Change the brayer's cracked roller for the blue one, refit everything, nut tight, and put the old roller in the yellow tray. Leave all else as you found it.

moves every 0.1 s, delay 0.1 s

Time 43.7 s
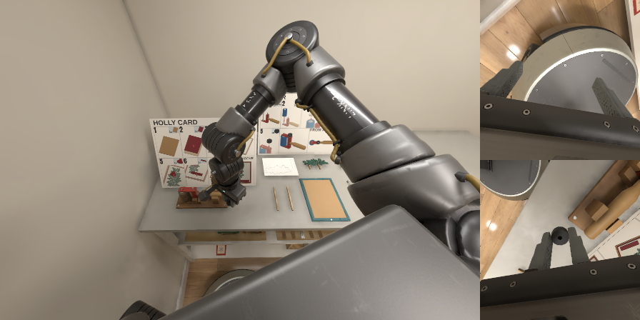C549 R495645318499600500424499565026e531537348 L437773222517597519569474567110e438647235 E478549

R515536495500503499500
R506528499
R501514500
R499505499
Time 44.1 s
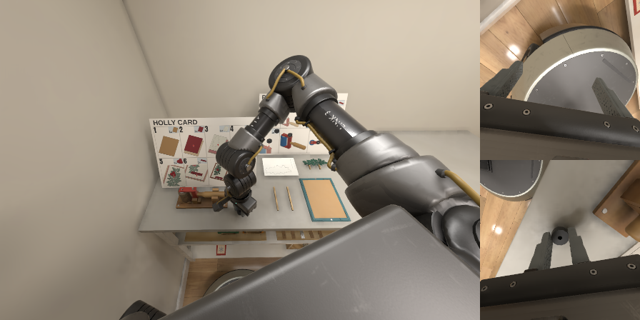C549 R501657316501600500427501568026e533550350 L437773222517597519569474567110e438647235 E478549

R500502499500500501514
R500501500
hold
hold
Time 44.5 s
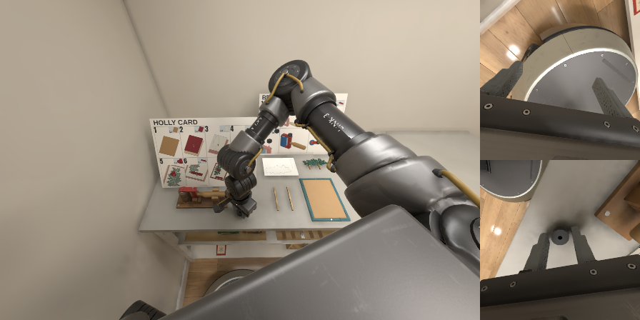C549 R500658316500600500427500568040e534550351 L437773222517597519569474567110e438647235 E478549

hold
hold
R498483500500501500500
R494467502499503502500
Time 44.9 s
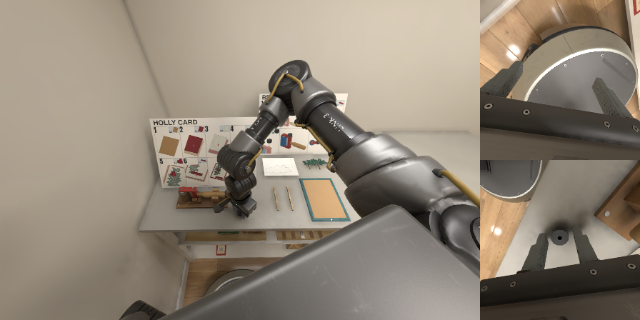C549 R500656316500600500427500568040e534549351 L437773222517597519569474567110e439647235 E478549

R484460504498507505500
R475465506496510508500
R469474508495513510500
R467481510495514511500
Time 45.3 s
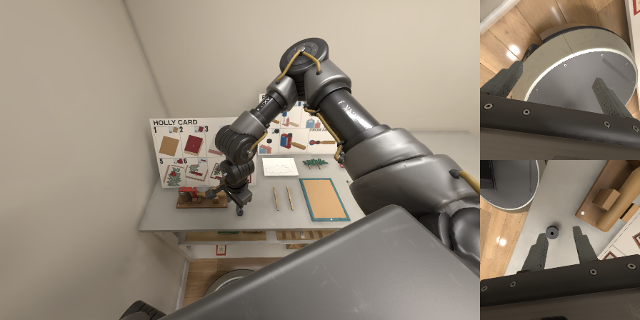C549 R491642318490599496436496577040e540539351 L437773222517597520569474567110e438647235 E478549

R467487509495514511500e511499502
R467489509495514511500
R467489508495514511500
R467489509495514511500
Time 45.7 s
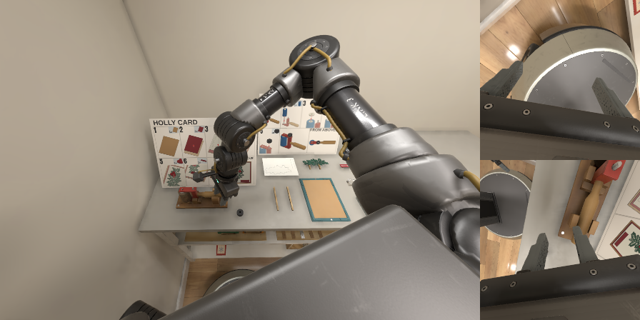C549 R478637322474596493454494588040e544539352 L437773222517597520569474567110e439647235 E478549

R467489510496514511500
R467489510496514511500
R467489509495514512500
R467489509495514512500
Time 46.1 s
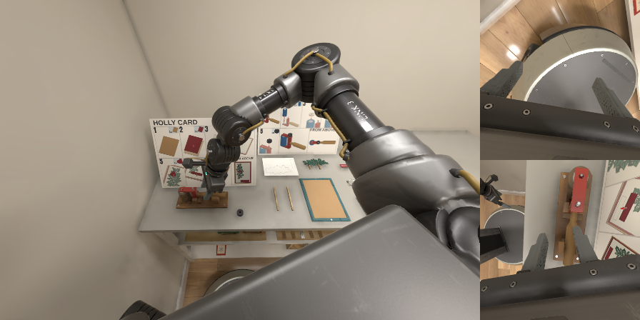C549 R465633325458591493473495596040e545543352 L437773222517597519569474567110e439647235 E478549

R468489510496514511500
R468490509496513511495e498510501
R474497508496513510500e498515501
R482505506496511509500e502520502
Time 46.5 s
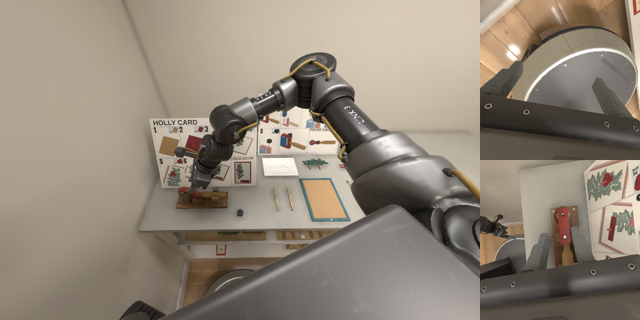C549 R452630329445583497492498600035e544548353 L437774222517597519569474567110e439647235 E478549

R491507503498507506500e503514501
Re501507501
Le501501502
hold
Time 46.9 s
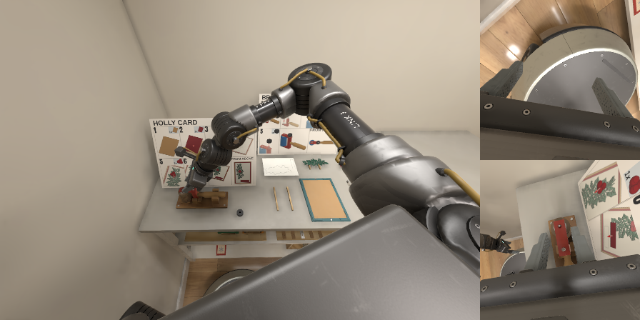C549 R450631330440580499498500600035e545552353 L437774222517597519569474567110e438648234 E478549

hold
hold
hold
hold
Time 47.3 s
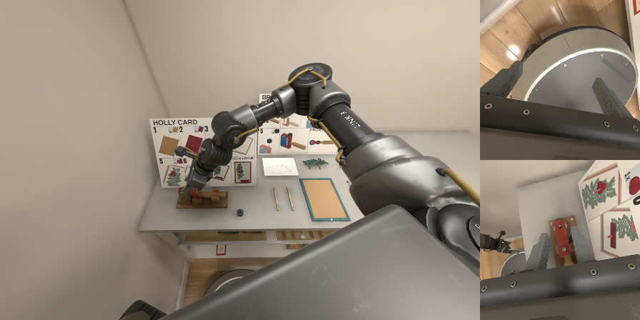C549 R450631330440580499498500600035e545552353 L437773222517597519569474567110e439647235 E478549

R500500500
hold
R500501500
R498509500500501500500
R497516500
R497515500
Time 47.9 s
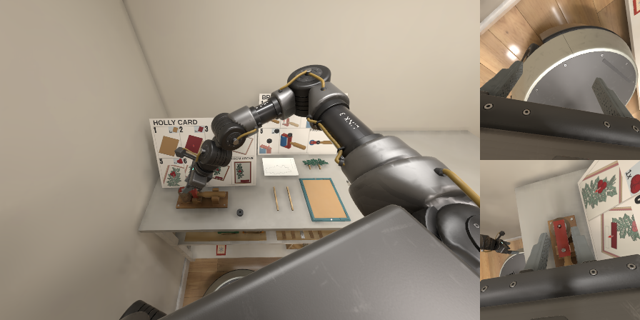C549 R449634330440580500499500600035e544555353 L437773222517597519569474567110e439647235 E478549

R498509500
R499504500
R500502500
hold
